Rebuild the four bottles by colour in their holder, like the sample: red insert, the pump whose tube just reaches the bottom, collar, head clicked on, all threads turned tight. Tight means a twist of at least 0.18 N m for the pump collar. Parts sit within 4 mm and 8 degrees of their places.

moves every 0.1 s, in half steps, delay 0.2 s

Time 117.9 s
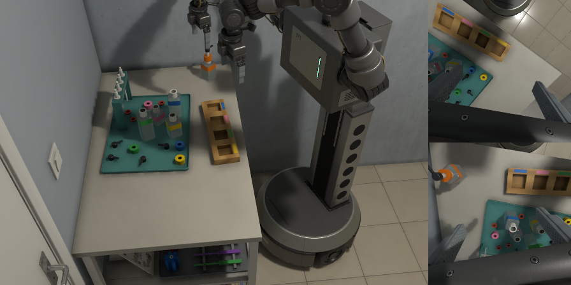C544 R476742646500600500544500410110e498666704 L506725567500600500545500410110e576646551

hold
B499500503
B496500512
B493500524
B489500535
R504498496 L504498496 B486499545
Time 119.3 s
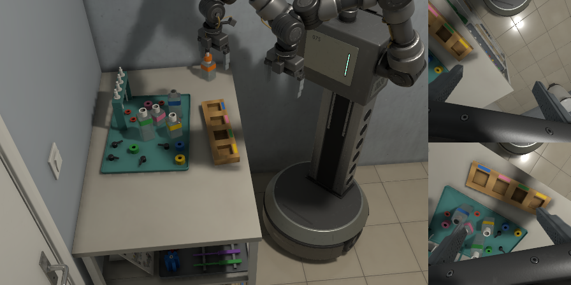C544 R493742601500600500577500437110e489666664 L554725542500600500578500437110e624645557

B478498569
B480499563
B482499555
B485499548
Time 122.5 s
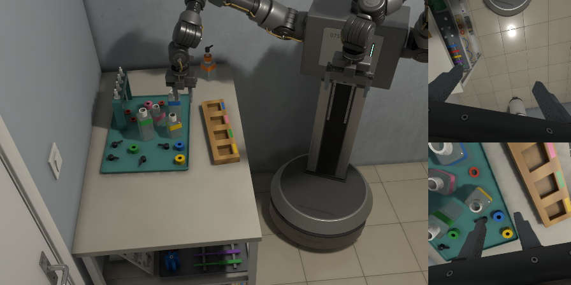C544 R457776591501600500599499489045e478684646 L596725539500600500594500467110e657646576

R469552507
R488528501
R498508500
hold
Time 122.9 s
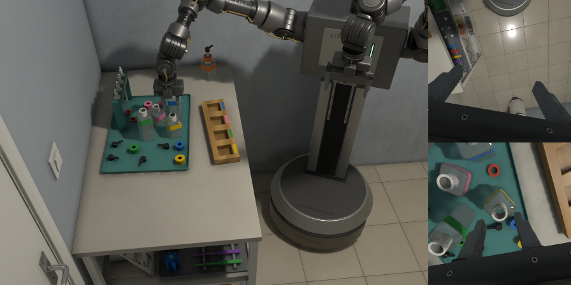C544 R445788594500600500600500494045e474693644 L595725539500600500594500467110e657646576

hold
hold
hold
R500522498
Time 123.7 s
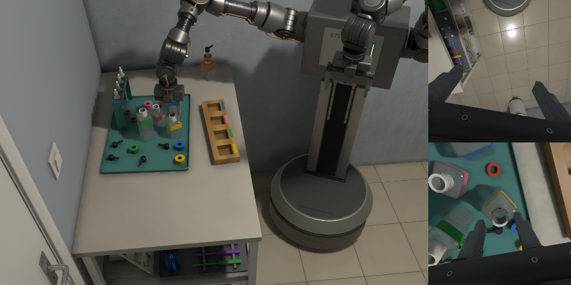C544 R446794593500600500600500494045e473695643 L596725539500600500594500467110e657646576

hold
hold
hold
hold
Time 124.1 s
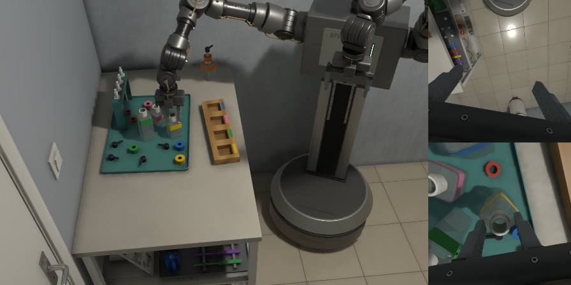C544 R446799593500600500600500494045e472698641 L596725539500600500594500467110e657645576

hold
R500500500500500500479
hold
hold
hold
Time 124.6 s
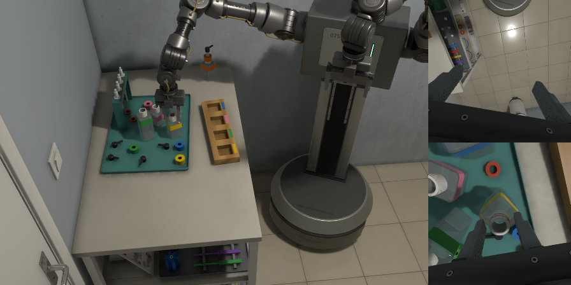C544 R446799593500600500600500494045e472698641 L596725539500600500594500467110e657646576

hold
hold
R502486500500498500500
R506462497500496500500
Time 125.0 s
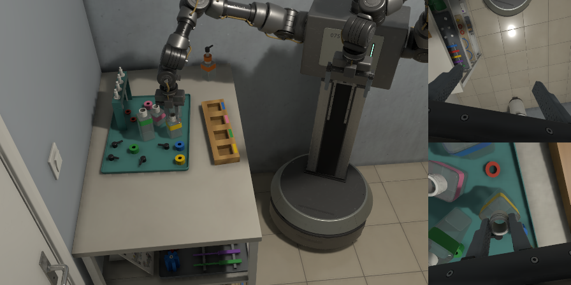C544 R446799593500600500600500494028e472698641 L596725539500600500594500467110e657646576

R523454486500484500500
R549462473500466500500
R572476459500448500500
R592484445500434500500
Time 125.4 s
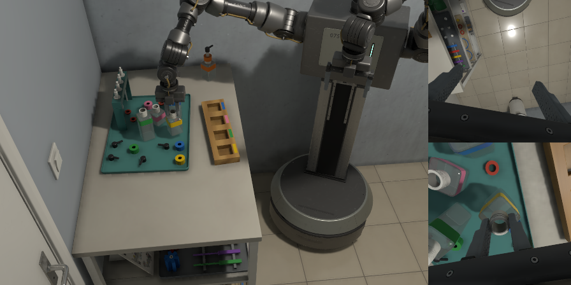C544 R449792591500600500600500503028e475693641 L596725539500600500594500467110e657646576

R600486440500428500500
R607486438500426498500
R606484440500426498500
R604484440500426498500e532478441
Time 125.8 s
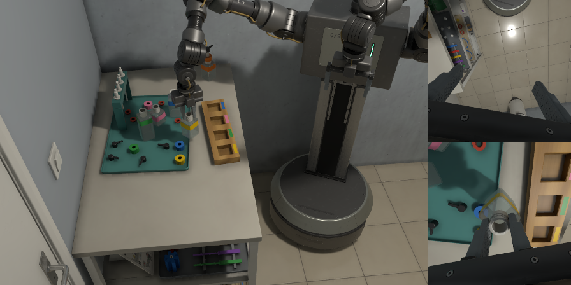C544 R469788580499600500586500550028e480685631 L596725538500600500594500467110e657646576

R598488441500430500500e526492444
R583492450500440500500e519502452
R562504464498456498500e508512463
R534522479498476498500e501518474
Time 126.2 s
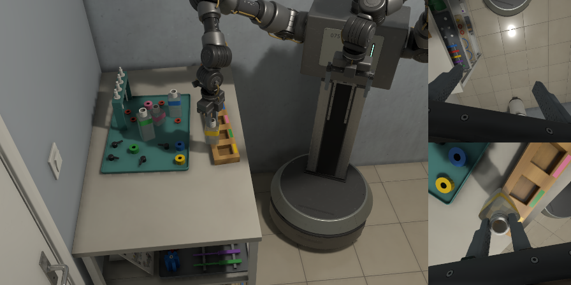C544 R491785567499600500548500588028e487683619 L596725539500600500594500467110e657646576

R515526491500490500500e498518482
R504514498e499510492
R500504502500500500500e498500502
hold
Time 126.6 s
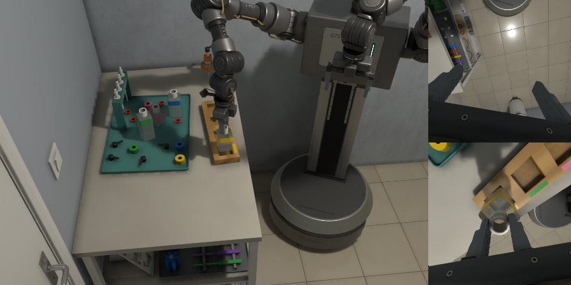C544 R498789563500600500533500594028e487685615 L596725539500600500594500467110e657646576

hold
R500498500
R500502500
R502516498500496500500
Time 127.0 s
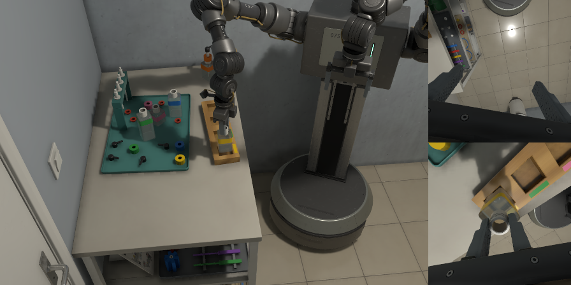C544 R498789563500600500533500594028e487686615 L596725539500600500594500467110e657645576

R502532498500494500500
R500540498
R500536500
R500522500
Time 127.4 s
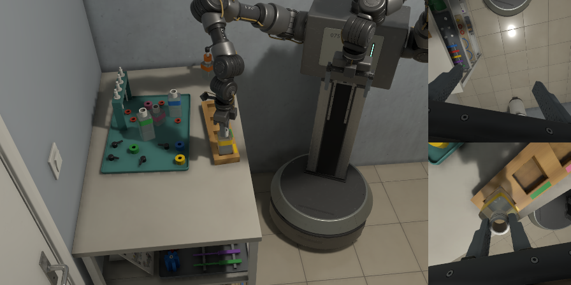C544 R498794563500600500530500595028e486689612 L596725539500600500594500467110e657645576

hold
hold
hold
R500502500500500500517
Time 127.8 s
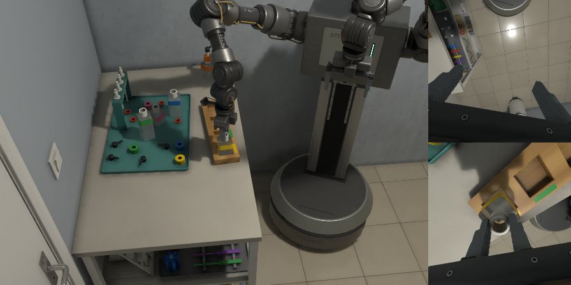C544 R498798563500600500530500595028e486690611 L596725539500600500594500467110e657645576

hold
hold
hold
R502494500
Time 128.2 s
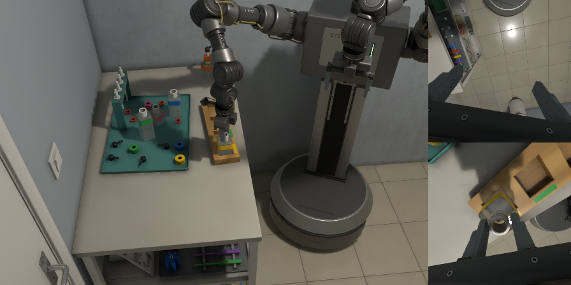C544 R498798563500600500530500595045e486691611 L596725539500600500594500467110e657645576

R500470502
R493444511
R470442537
R447456563
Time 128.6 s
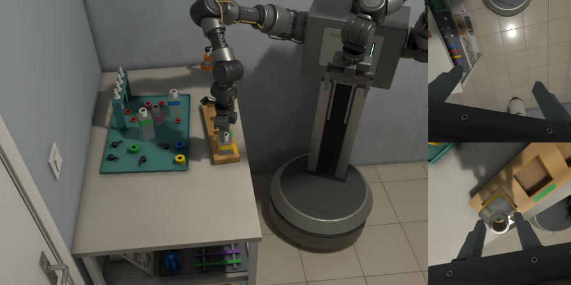C544 R498794563500600500530500595045e486687614 L596725538500600500594500467110e657645576

R427472583
R418482594
R416486598
R416486598500502500500
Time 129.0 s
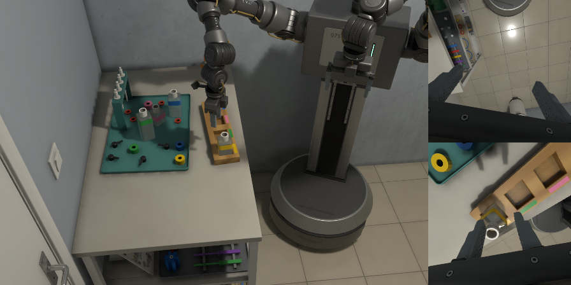C544 R486785578500600500530500595045e480685635 L596725539500600500594500467110e657645576

R416484600e479530610
R418484598e486532599
R416484600e500514584
R416486598e511496569
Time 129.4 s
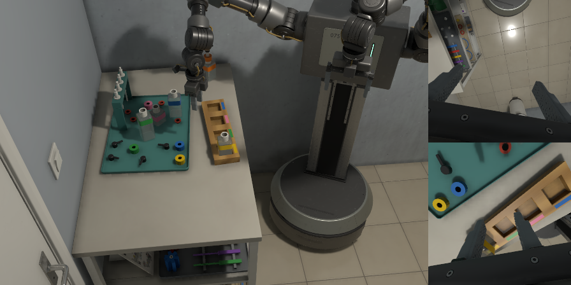C544 R467782599501600499531501595045e475691659 L596725538500600500594500467110e657645576

R420486593502502502500e519480552
R429488583e516482538
R452506558
R475526530
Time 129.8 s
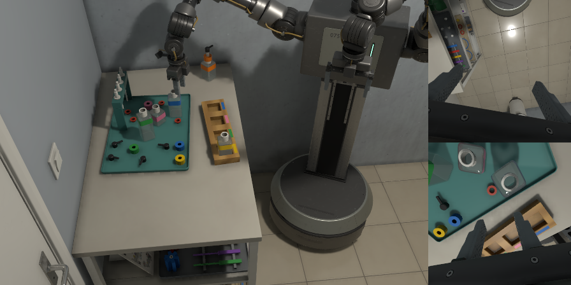C544 R450779619501600499531501595045e478689672 L596725539500600500594500467110e657645576

R487522511
hold
R500500500
hold
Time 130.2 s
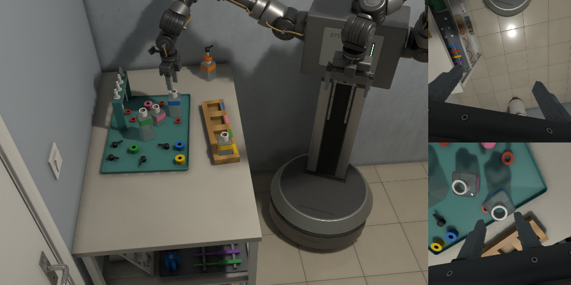C544 R444783625501600499532500595045e477691674 L595725539500600500594500467110e657645576

hold
hold
R500522500
R502544500
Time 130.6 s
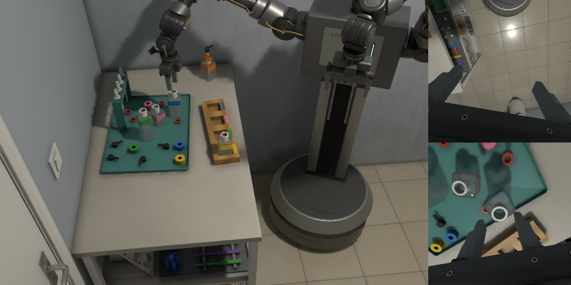C544 R445783625500600500532500595045e477691674 L596725539500600500594500467110e657645576

R502550500
R500544500
R500526500
hold
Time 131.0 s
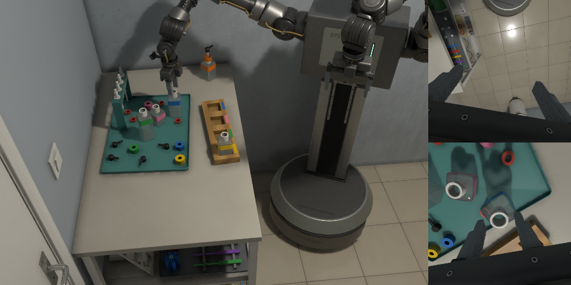C544 R445790625500600500532500595045e475696674 L596725539500600500594500467110e657645576

R502498498
hold
R502500500502500500479
hold
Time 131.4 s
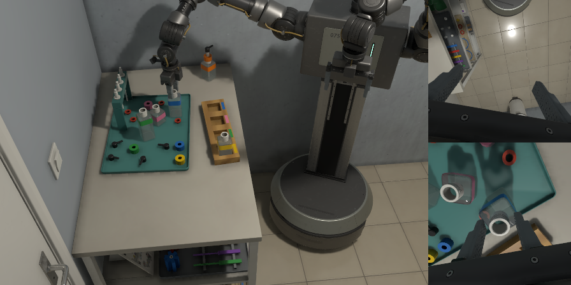C544 R445794625500600500532500595045e474698674 L596725539500600500594500467110e657645576

R500500500500500500500
hold
hold
hold
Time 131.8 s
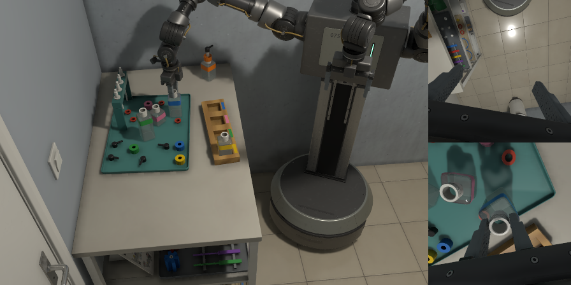C544 R445794625500600500532500595028e474698673 L596725538500600500594500467110e657645576

R502494500
R506472501
R520450502500498500500
R558452504500496500500
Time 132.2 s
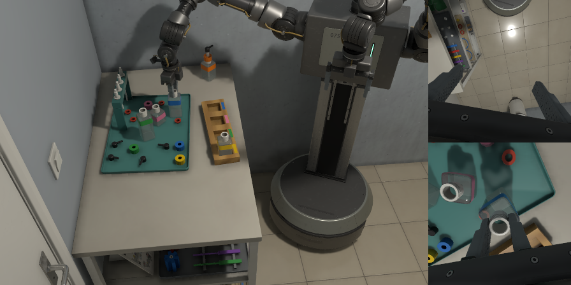C544 R445791625500600500532500595028e475697674 L595725538500600500594500467110e657645576

R596464506500492500500
R618472508500490500500
R626478509500488498500
R620482508500490498500
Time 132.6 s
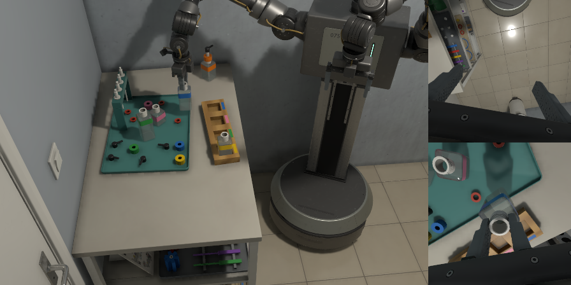C544 R463783626499600500527500596028e480690681 L596725539500600500594500467110e657645576

R608488507500490498500
R574508505
R540526502500496498500
R516522500
